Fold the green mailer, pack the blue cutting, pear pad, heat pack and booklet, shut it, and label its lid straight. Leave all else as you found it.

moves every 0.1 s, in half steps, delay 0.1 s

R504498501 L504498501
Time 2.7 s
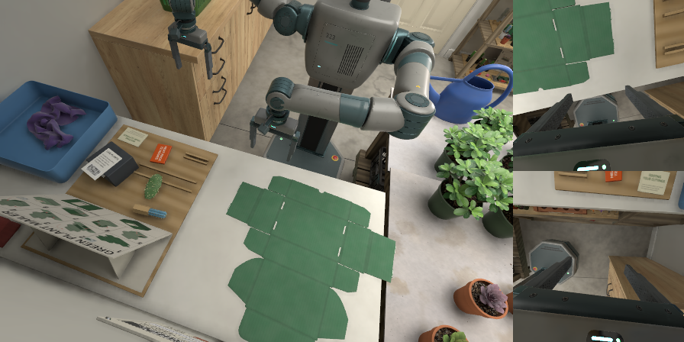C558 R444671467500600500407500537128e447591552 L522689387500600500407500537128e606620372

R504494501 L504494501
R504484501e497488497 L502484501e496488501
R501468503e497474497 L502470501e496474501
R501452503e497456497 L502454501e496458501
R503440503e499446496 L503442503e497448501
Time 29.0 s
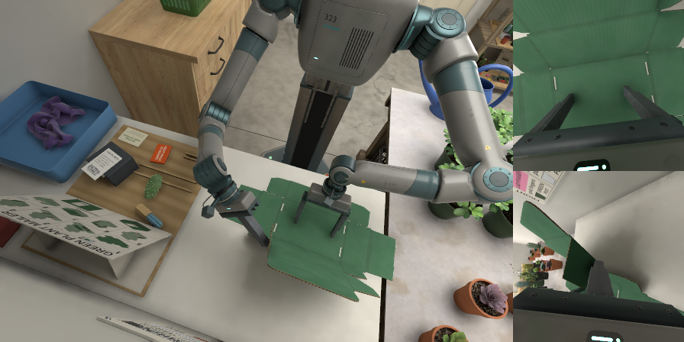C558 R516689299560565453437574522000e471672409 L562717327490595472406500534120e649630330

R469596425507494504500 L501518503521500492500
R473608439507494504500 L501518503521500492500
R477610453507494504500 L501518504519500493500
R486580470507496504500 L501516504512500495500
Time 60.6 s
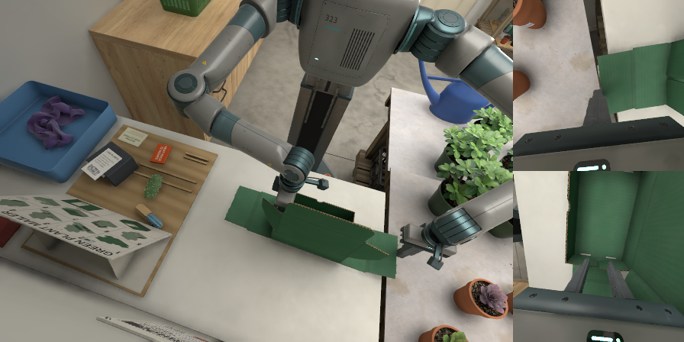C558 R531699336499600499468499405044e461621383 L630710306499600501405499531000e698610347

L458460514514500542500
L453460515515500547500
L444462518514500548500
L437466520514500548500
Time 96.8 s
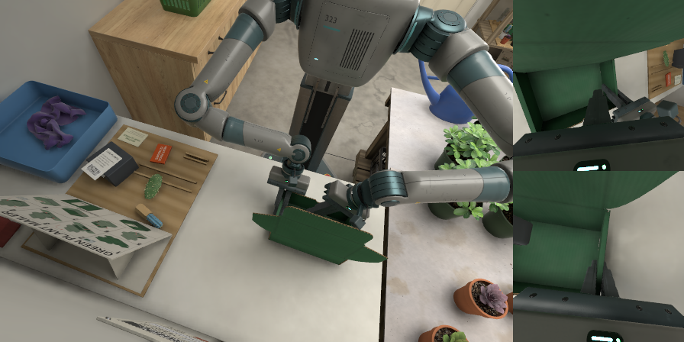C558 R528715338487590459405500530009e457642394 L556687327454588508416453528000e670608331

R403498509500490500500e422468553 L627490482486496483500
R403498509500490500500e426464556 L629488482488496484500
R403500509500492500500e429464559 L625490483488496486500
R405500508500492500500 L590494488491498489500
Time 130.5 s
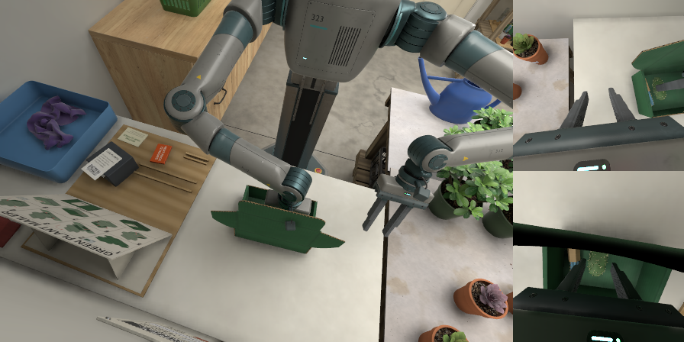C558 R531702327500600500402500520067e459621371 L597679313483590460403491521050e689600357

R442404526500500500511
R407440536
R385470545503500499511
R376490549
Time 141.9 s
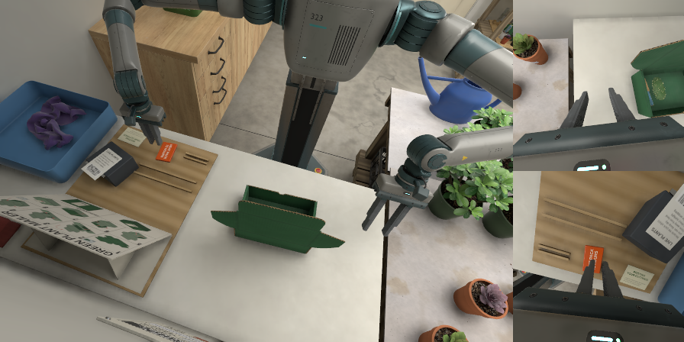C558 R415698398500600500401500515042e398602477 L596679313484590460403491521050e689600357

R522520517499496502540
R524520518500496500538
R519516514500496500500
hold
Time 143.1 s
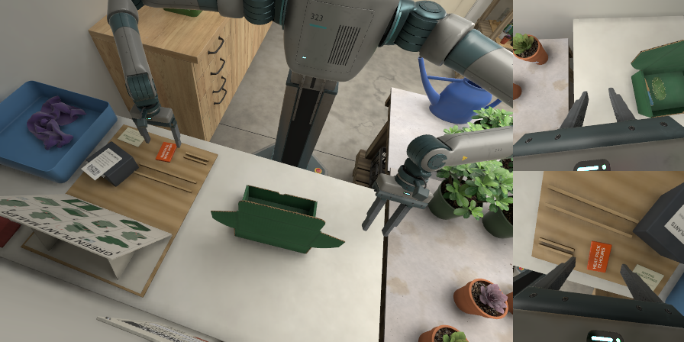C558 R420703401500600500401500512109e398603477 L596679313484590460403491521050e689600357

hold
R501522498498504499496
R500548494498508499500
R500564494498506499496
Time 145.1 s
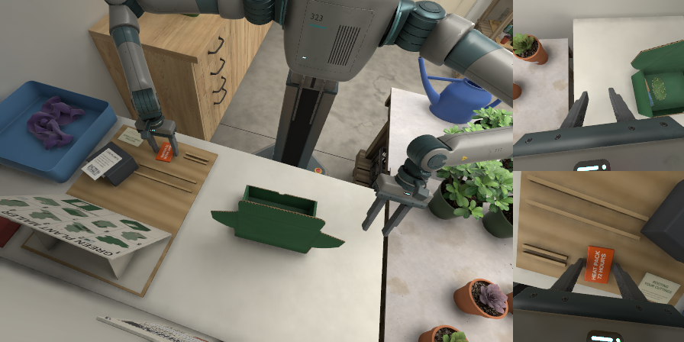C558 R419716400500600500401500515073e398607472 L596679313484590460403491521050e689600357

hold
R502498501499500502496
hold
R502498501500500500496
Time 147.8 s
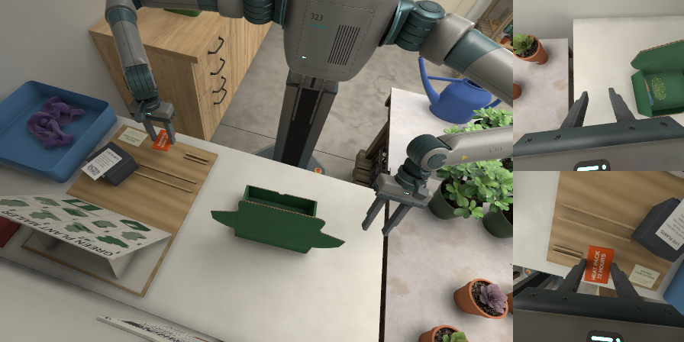C558 R427691393500600499401500516059e398603468 L596679313484590460403491521050e689600357

R611496409500502500500
R612496410
R612496410
R614496410498502499500
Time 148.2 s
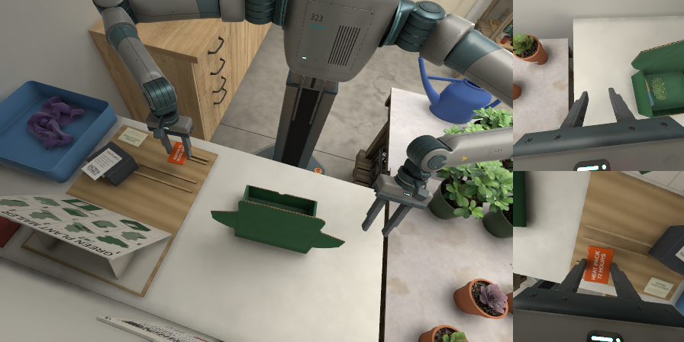C558 R446690378500600500401500517059e400606444 L596679313484590460403491521050e689600357

R614496410
R612496410
R612498410500502500500e563512360
R614498410
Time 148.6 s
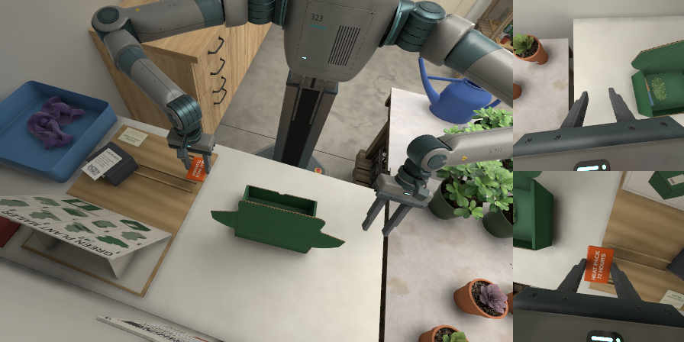C558 R464690362500600500402500518059e408609421 L596679313484590460403491521050e689600357

R616498413498502499500
R620500420498502499500
R622502425
R627504431498502499500e595514392
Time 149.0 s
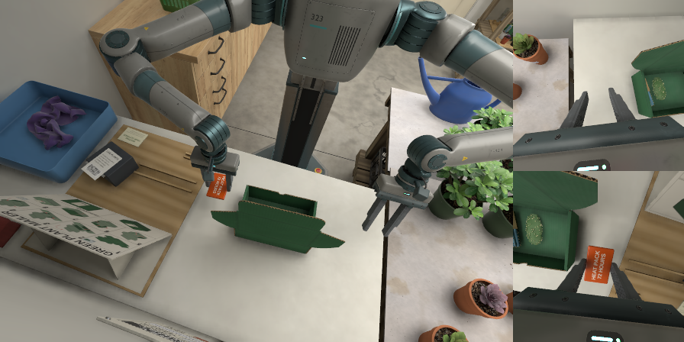C558 R484690347500600500402500519059e422612399 L596679313484590460403491521050e689600357

R627508435e602516398
R624516439498502499500e603514407
R616528446e601524421
R583556463
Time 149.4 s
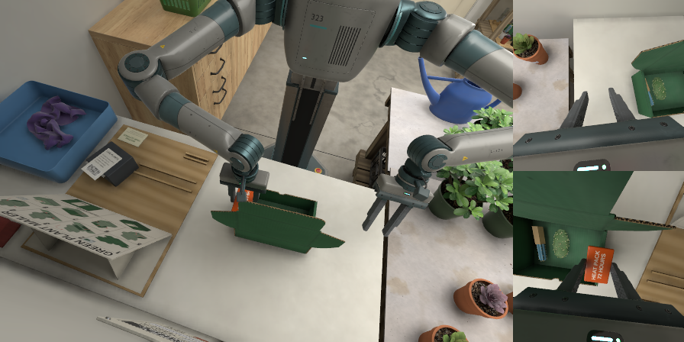C558 R505692335500600500402500520059e439614383 L596679313484590460403491521050e689600357

R546584481
R516606495
R502610501
R499590502
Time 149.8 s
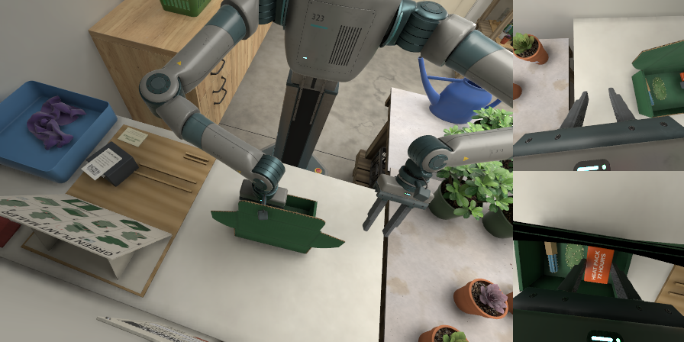C558 R514706331500600500402500521059e446624380 L597679313483590460403491521050e689600357

R499562504498500499511
R499532504
hold
R497502501
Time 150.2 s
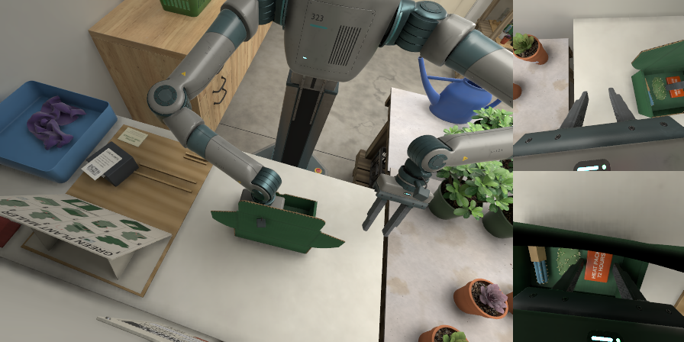C558 R514717331500600500402500521070e447629381 L597679313483590460403491521050e689600357

hold
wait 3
R497498503
hold
hold
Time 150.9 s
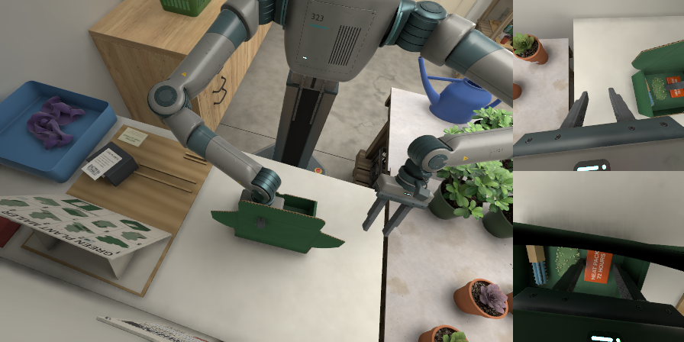C558 R513717331500600500402500521070e447629381 L597679313483590460403491521050e689600357

hold
R499464502e499474491
R499428502
R498392499
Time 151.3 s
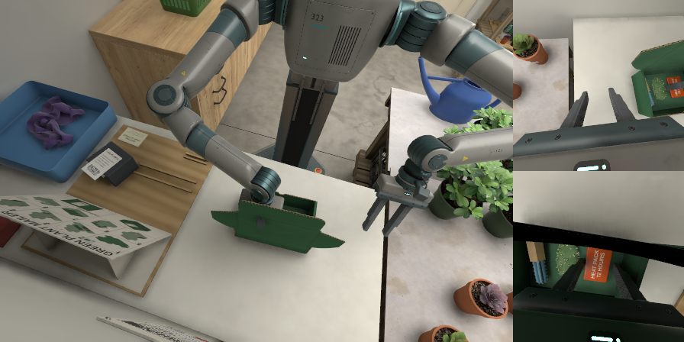C558 R513713331500600499402500521070e446626381 L596679313483590460403491521050e689600357

R496378505500502500511
R474384515502510501500
R447402529502522501515
R415438542502532501500
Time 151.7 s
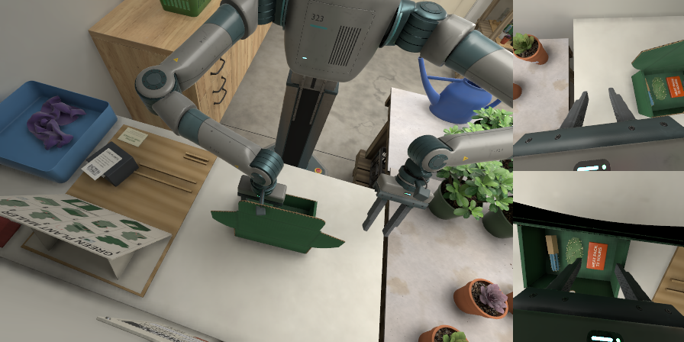C558 R510694333500600499403500526097e440616382 L597679313483590460403491521050e689600357

R395468553500540500514e415480570
R385490558500544500500e411486581
R382496561500546500508
R383498566502546501500
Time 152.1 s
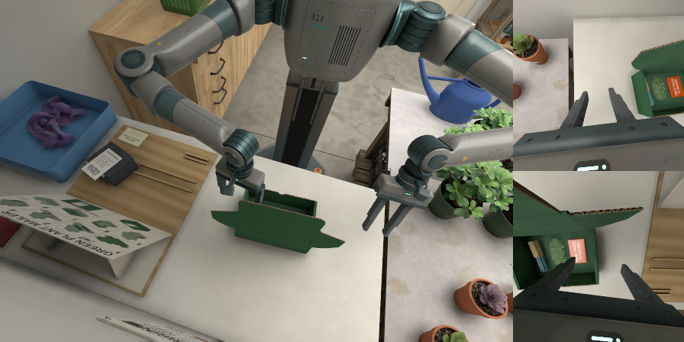C558 R492690342500600499413500548119e426612395 L596679313483590460403491521050e689600357

R382498570502546501500
R385498573502546501500
R386498575500544500500
R387500578500542500500e437486612
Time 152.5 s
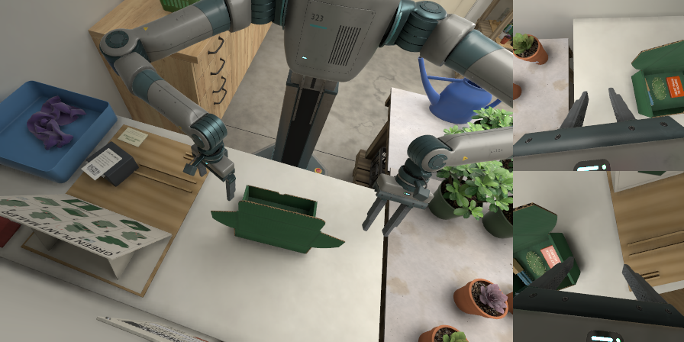C558 R472690354500600499429500570119e412612414 L596679313483590460403491521050e689600357

R387500580500540500500
R389500580502540501500
R391498581502542501500
R389498580502542501500
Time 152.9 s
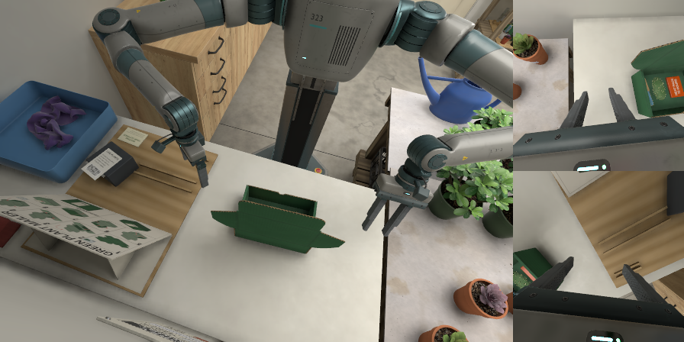C558 R453690367500600500447500585119e403609435 L596679313483590460403491521050e689600357

R389498580500542500500
R389500580500540500500
R389500580500540500500
R389498578500540500500
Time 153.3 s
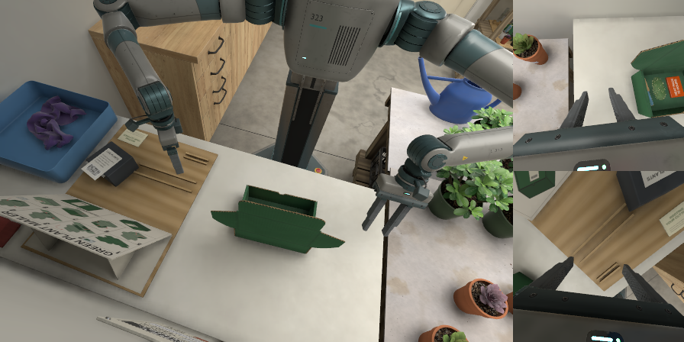C558 R434690380500600500469500595119e398606456 L596679313483590460403491521050e689600357

R389498578500542500500
R391498579502542501500
R389498580501542503500
R391498581501540503500
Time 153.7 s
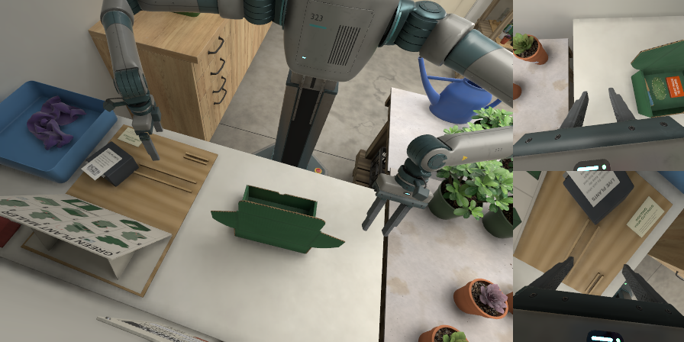C558 R415690393500600500494500600119e398602475 L596679313483590460403491521050e689600357

R389498580499540502500
R391498579500542500500
R389500580500542500500
R391504579500542500500e511488558
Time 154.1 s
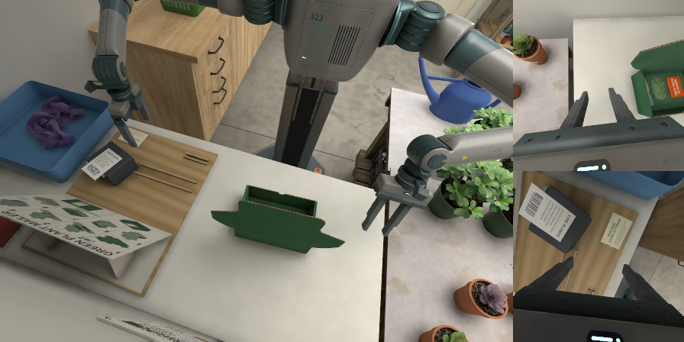C558 R396690407500600500518500598119e400598488 L596679313483590460403491521050e689600357

R397516574499538502500e508494547
R421550557499528502500
R451578537499518502500
R477572520
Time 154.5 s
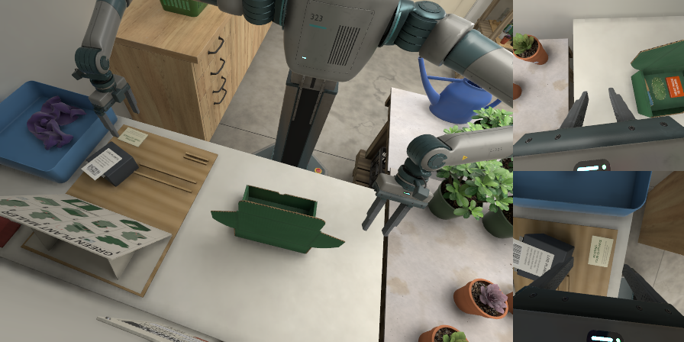C558 R382697417500600500536500593119e401597494 L596679313483590460403491521050e689601357

R493540508501504503500
hold
hold
hold
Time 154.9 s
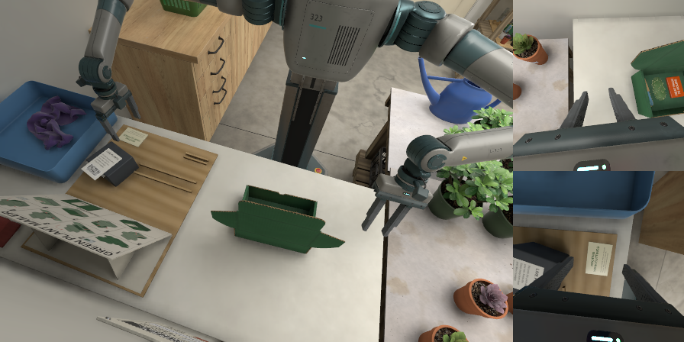C558 R381703418500600500537500593119e401598492 L596679313484590460403491521050e689601357

R501498503
hold
hold
R504498501
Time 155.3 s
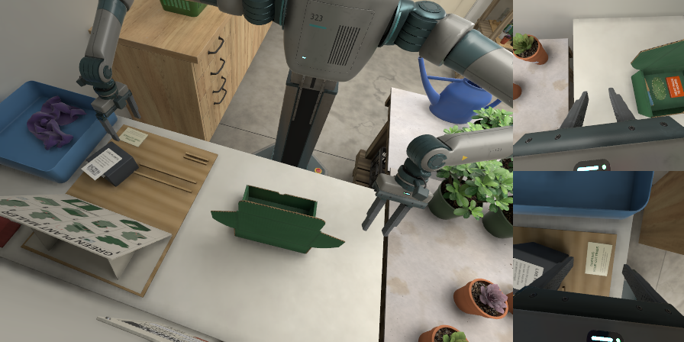C558 R380703418500600500537500593119e401598492 L596679313484590460403491521050e689601357

hold
hold
hold
R505522497500500500497
R506548494
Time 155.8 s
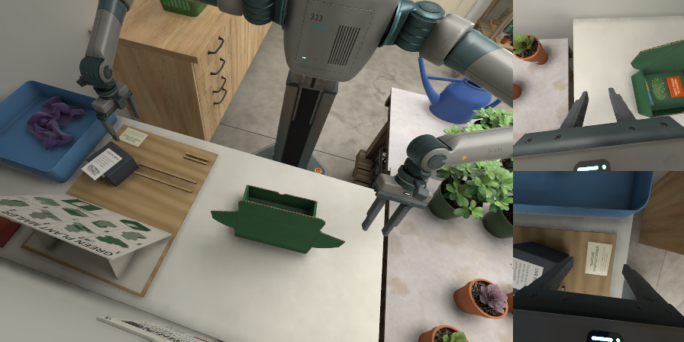C558 R381703418499600500537500593119e401598492 L596679313484590460403491521050e689601357

R506564494499500497497
R503564497
R502546501500500500497
R502528501
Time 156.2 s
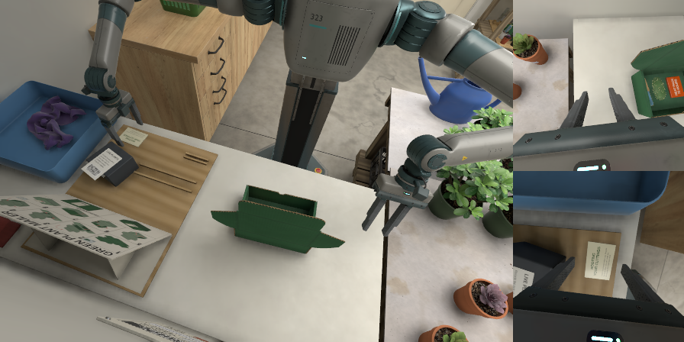C558 R381714417501600500537500593109e400601486 L596679313484590460403491521050e689601357

R504512501499500502497
hold
R502498501500500500497
hold
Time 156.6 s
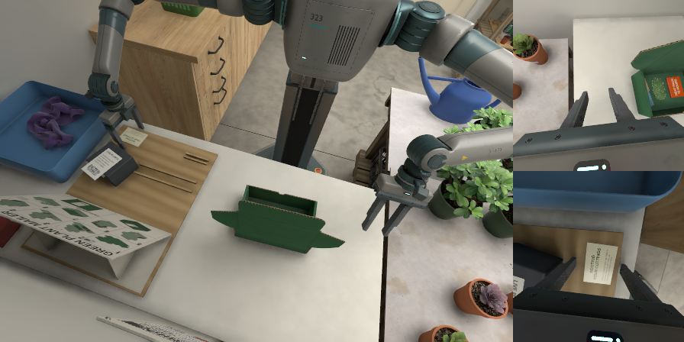C558 R381716417500600500537500593103e400601485 L596679313484590460403491521050e689601357

R502498501500500500497
hold
R501498503500500500497
R501496503
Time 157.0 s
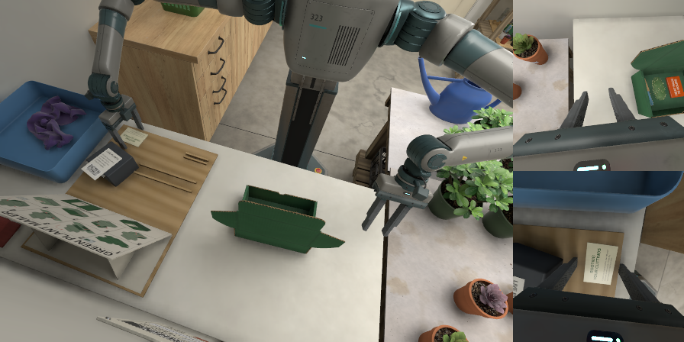C558 R381716417500600500537500593097e400601485 L596679313484590460403491521050e689601357

R501496503500500500497
hold
R502496501498500499497
hold
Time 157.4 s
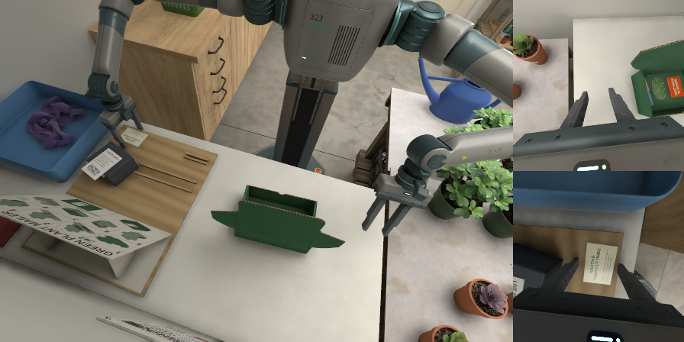C558 R381716417500600500537499593091e400601485 L596679313484590460403491521050e689601357

R502498501500500500497
hold
R504498501499500502497
hold
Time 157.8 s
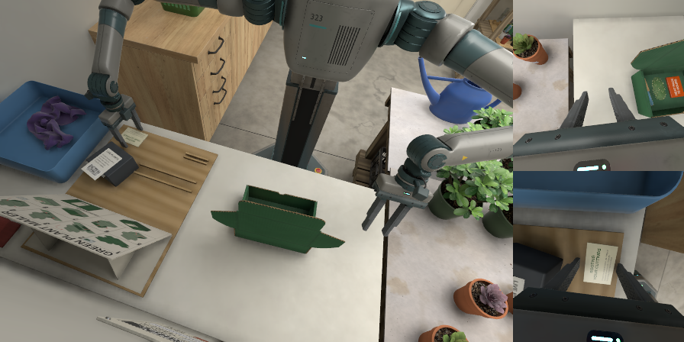C558 R381716417501600500537500593085e400601485 L596679313484590460403491521050e689601357

R503496503500500500497
R501496503
R502498501500500500497
R502498501
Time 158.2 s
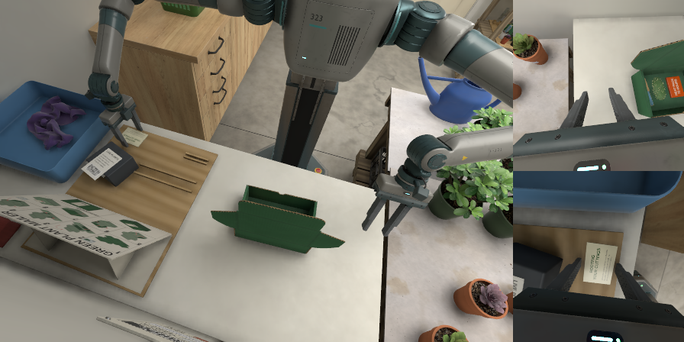C558 R381716417501600500537500593079e400601485 L596679313484590460403491521050e689601357

R502498501500500500497
hold
R501496503500500500497
hold
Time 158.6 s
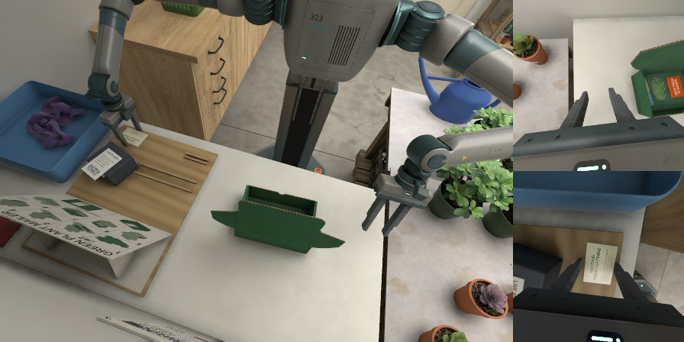C558 R381716417501600500537500593073e400601485 L596679313484590460403491521050e689601357

R502496501499500502497
R502498501
R502498501500500500497
hold
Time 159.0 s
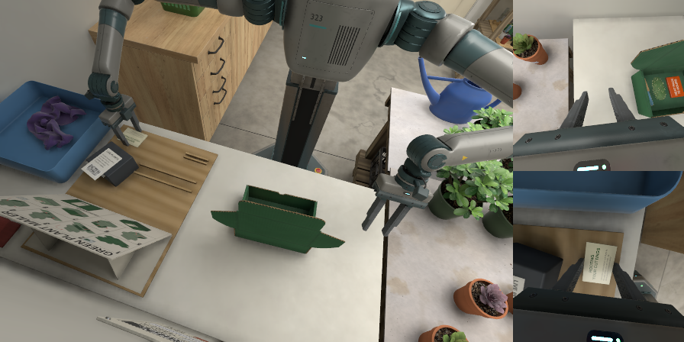C558 R381716417500600500537500593069e400601485 L596679313484590460403491521050e689601357

R502498501500500500497
R502496501
R502486501
R503472503
R503446503
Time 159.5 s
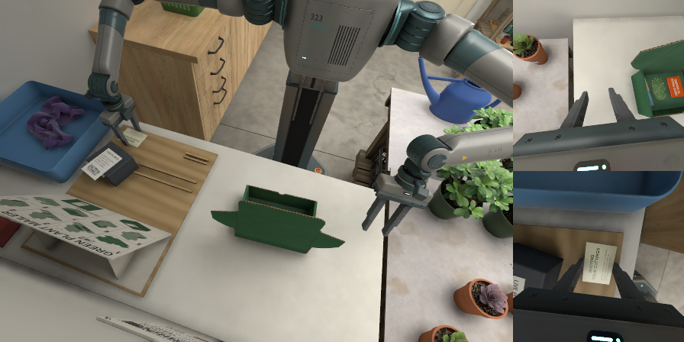C558 R381715417500600500537500593069e400601486 L596679313484590460403491521050e689601357

R503424503
R502410501
R501410503
R502434501
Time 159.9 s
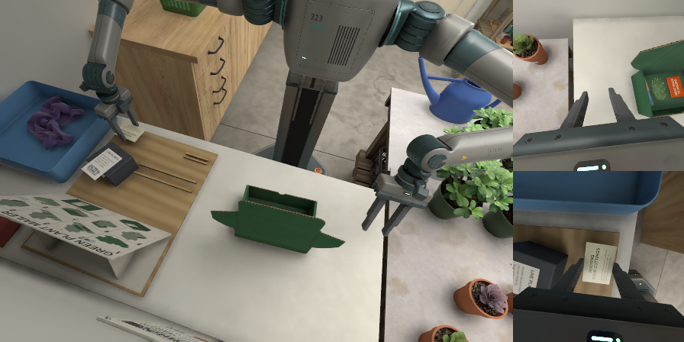C558 R381703417500600500537500593069e401597492 L596679313484590460403491521050e689601357

hold
hold
hold
hold
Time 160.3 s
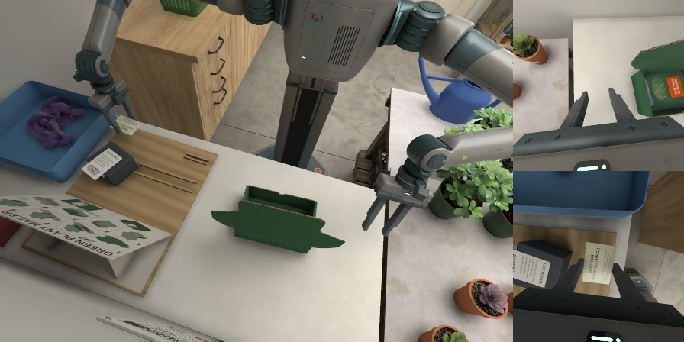C558 R381697417500600500537500593069e401597493 L596679313484590460403491521050e689601357

hold
hold
hold
R503496503 L503498503
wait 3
R525470487500492500500
R547448471500482500500
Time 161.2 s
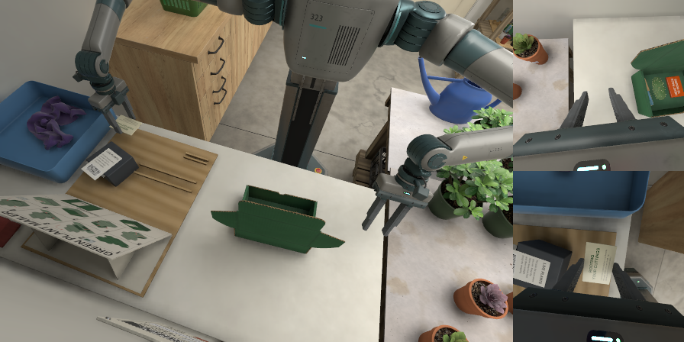C558 R381697417500600500537500593069e401597493 L596679313484590460403491521050e689601357

R577448449500472500500
R598468436500466500500 L504500501
R611486428500460500500
R614494425500458500500
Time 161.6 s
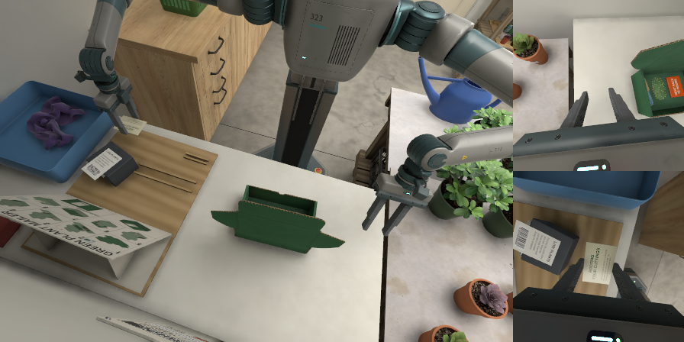C558 R394690408500600500522500598069e400598488 L596679313484590460403491521050e689601357

R616498424500458500500
R616498424500458500500
R616496424500458500500e491524403
R616496425499458497500e495518396
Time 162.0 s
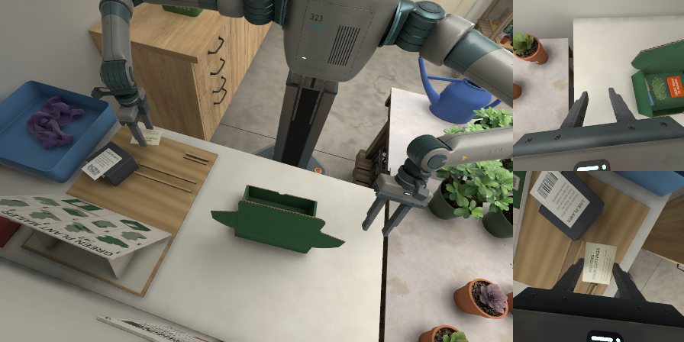C558 R413690395500600500497500600069e398603474 L596679313484590460403491521050e689600357

R614496425499458497500
R614496425498458499500
R616496425500458500500
R616496424500458500500
